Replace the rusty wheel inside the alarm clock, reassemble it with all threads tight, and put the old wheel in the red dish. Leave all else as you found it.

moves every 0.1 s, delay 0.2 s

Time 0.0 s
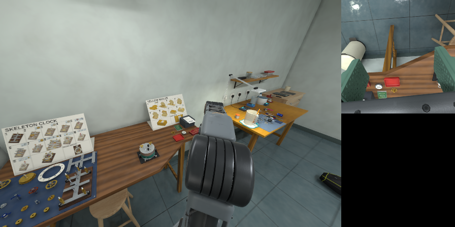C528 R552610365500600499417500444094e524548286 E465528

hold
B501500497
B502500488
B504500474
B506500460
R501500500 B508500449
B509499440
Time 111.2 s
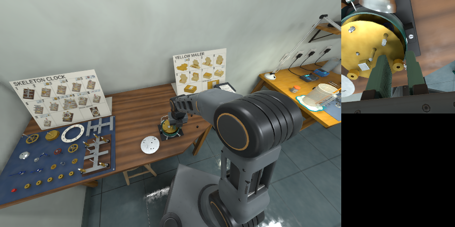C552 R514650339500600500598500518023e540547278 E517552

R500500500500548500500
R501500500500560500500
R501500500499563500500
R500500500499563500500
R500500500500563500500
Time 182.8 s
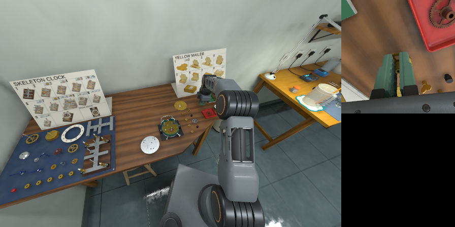C552 R558656388500600501501501400008e556573312 E517552

R450483460500493500500
R450484460500493501500
R450486459499493501500
R450487459499493500500
R450488459499493500500
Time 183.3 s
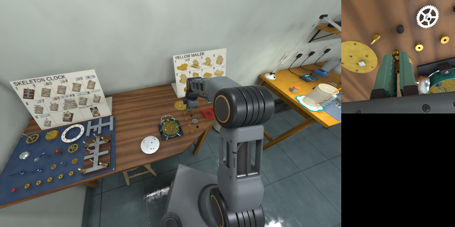C552 R533647368500600501513501401008e545556296 E517552

R450490459499493501500
R455493463499494501500
R461497469500495500500
R473502478500496500500
R483506487
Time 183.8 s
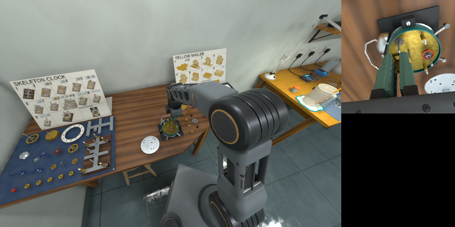C552 R510642349500600500524500403008e538548282 E517552

R493505494
hold
R500500500
hold
hold
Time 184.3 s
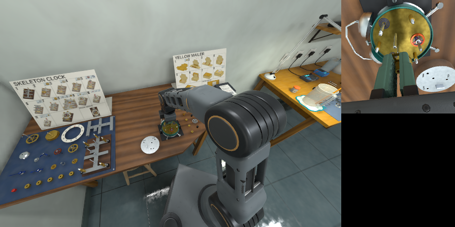C552 R502643343500600500527500404008e536548279 E517552

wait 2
R500502500
R500504500
R500506500
R500506500
R500505500
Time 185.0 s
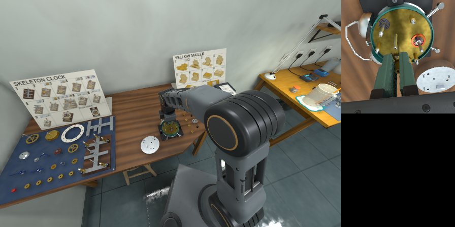C552 R502644343500600500527500404008e535548279 E517552

R500505500
R500505500
R500505500
R500505500
R500506500
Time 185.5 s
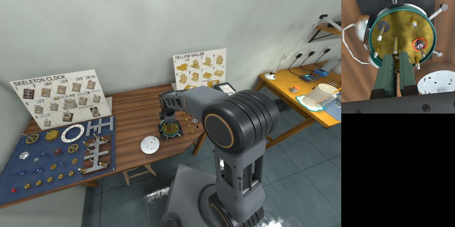C552 R502647343500600500527500404008e535549281 E517552

R500506500
R501506500
R500505500
R500505500
R500505500
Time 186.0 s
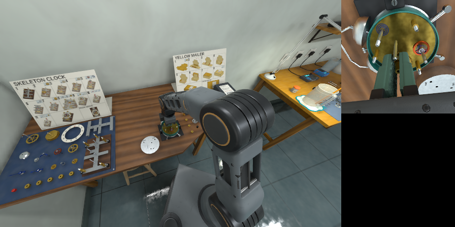C552 R502650343500600500527500404008e534550282 E517552

R500505500
R500505500
R500506500
R500506500
R500505500
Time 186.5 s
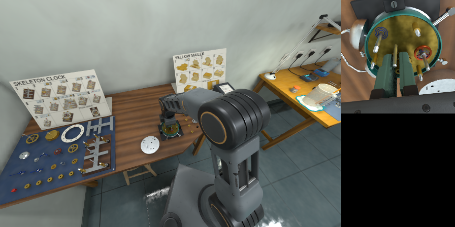C552 R502653343500600500527500404008e533550283 E517552

R500505500
R500505500
R500500500
hold
hold
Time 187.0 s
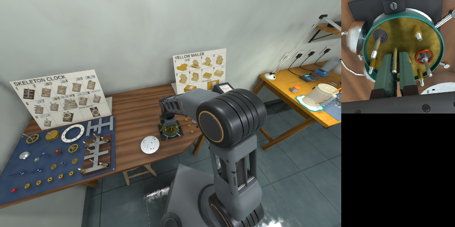C552 R502655343500600500527500404008e533551285 E517552

hold
hold
hold
R500500500500500500510
R500500500500500500507
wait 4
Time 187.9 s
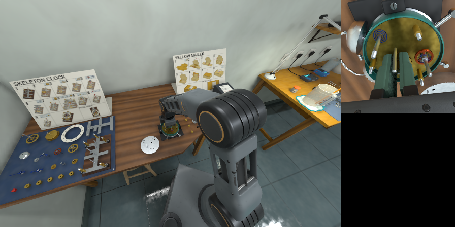C552 R502655343500600500527500404010e533551284 E517552

hold
R500492500
R501481500
R501471500500501500500
R502465500500503500500
R511461504500508500500
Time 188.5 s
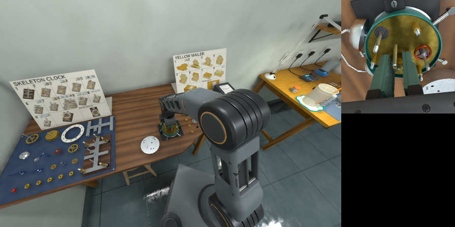C552 R502651343500600500527500404015e534550282 E517552

R524459508500513500500
R538472513499516500500
R549491517499517500500
R553510519500517500500
R552521519500517500500
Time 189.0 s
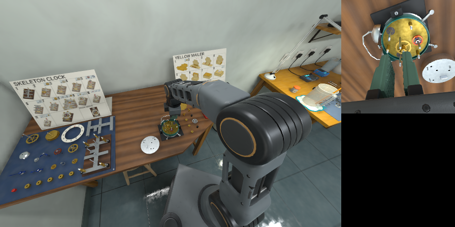C552 R511633346500600500511500401015e540545275 E517552

R549530517500517499500
R545537516500517499500
R536540513500516500500
R527539510500514500500
R517533506500510499500
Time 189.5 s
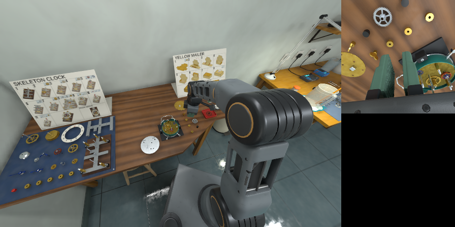C552 R537644355500600500480500402015e547548283 E517552

R509525503500507499500
R503514501501504500500
R500506500501502500500
hold
R500500500
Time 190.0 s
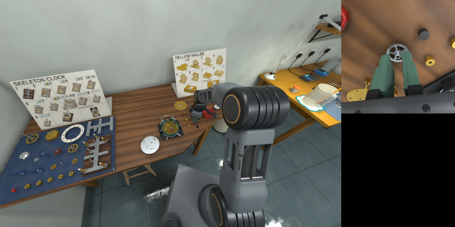C552 R545658357500600499464499407015e549553293 E517552

hold
R500503500
R500508500
R500510500
R500509501
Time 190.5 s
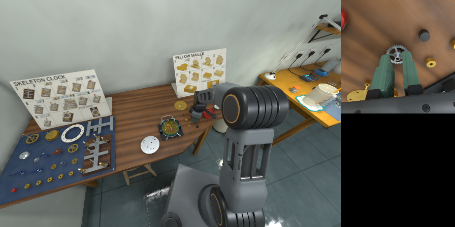C552 R545659357500600500463500407015e549554293 E517552

R500506500
R500503500
hold
R500500500500500500485
hold
hold
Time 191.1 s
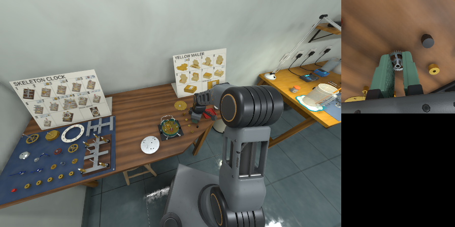C552 R545663357500600500463500407015e549555295 E517552

hold
hold
hold
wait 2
R496490499500503500500
R490480496500507500500
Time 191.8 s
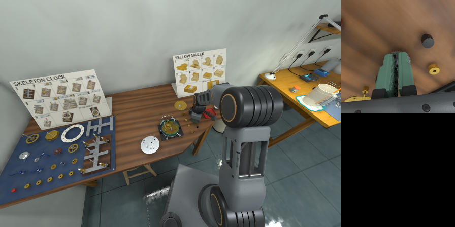C552 R545663358500600500463500407006e549555295 E517552

R477472491500513500500
R465470487499518500500
R456470485499521500500
R454472484500522501500
R454476484500522501500
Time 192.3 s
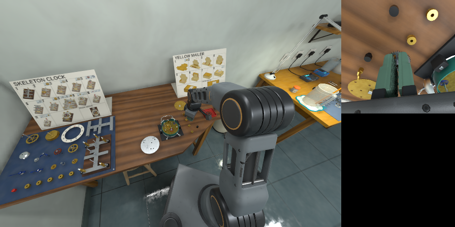C552 R534651354500600500445500417006e546551288 E517552

R454479484499521501500
R458486485499518500500
R466493488500514500500
R478502492500510501500
R488507496500506501500
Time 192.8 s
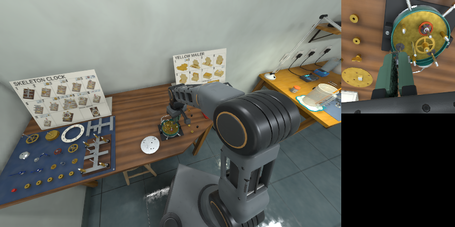C552 R513641347500600500420500440006e540547279 E517552

R496506499500503501500
R499502500500501500500
R500500500
hold
hold
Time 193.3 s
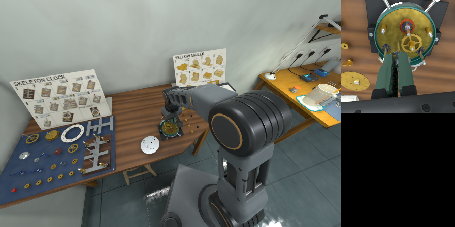C552 R506643345500600500414500448006e537547279 E517552

hold
R500501500
R500504500
R501506500
R501506500
R500505500
R500506500
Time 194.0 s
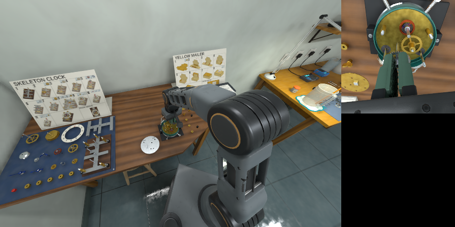C552 R506644345500600500414500448006e537548280 E517552

R500506500
R500506500
R500506500
R500506500
R500505500
